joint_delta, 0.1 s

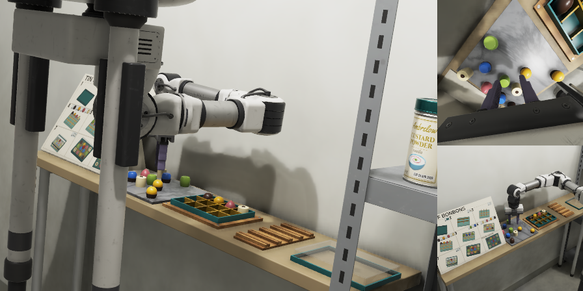R joints 15 90 -87 109 -89 93 -54, 604 301 74, 0 -1 -100, -52 -85 1, 39. Torso joints 634. Camera -502 -987 440, 71 69 -17, 71 -70 12

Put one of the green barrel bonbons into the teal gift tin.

R469488495480483495500500 T502
